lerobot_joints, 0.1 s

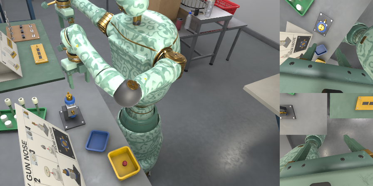R joints 153 75 -101 132 -106 141 -173, 298 -310 314, 0 1 -100, 0 -100 -1, 110. L joints 107 17 -73 104 151 -136 -128, 425 34 248, 1 0 -100, -100 -3 -1, 64. Torso joints 266. Base. Camera 719 691 821, -53 -53 -66, -75 65 9
{"right_j1.pos": 153.5, "right_j2.pos": 75.1, "right_j3.pos": -100.9, "right_j4.pos": 131.9, "right_j5.pos": -106.5, "right_j6.pos": 141.4, "right_j7.pos": -172.5, "right_grip.pos": 100, "left_j1.pos": 107.2, "left_j2.pos": 17.3, "left_j3.pos": -73.0, "left_j4.pos": 103.9, "left_j5.pos": 151.1, "left_j6.pos": -135.7, "left_j7.pos": -128.3, "left_grip.pos": 58, "t1.pos": 266.2, "forward.pos": 0.0, "left.pos": 0.0, "turn_left.pos": 0.0}

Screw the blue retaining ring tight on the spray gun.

{"right_j1.pos": 153.5, "right_j2.pos": 75.0, "right_j3.pos": -100.9, "right_j4.pos": 131.9, "right_j5.pos": -106.5, "right_j6.pos": 141.5, "right_j7.pos": -172.5, "right_grip.pos": 100, "left_j1.pos": 107.8, "left_j2.pos": 18.4, "left_j3.pos": -73.1, "left_j4.pos": 105.0, "left_j5.pos": 152.3, "left_j6.pos": -135.6, "left_j7.pos": -128.0, "left_grip.pos": 58, "t1.pos": 266.2, "forward.pos": 0.0, "left.pos": 0.0, "turn_left.pos": 0.0}
